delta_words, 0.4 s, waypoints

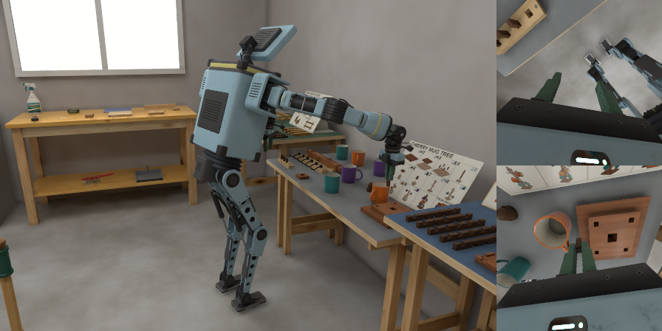R 640 554 1612, -1 100 1, 41 2 -91, 11. L 116 559 2158, 0 100 0, -45 0 -90, 66. Base. Camera 706, 0 29 96, 100 0 0

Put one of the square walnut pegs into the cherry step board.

R right 26 down 48 near 41 tipnear 1 cw 6 close 11 L right 0 B500500500
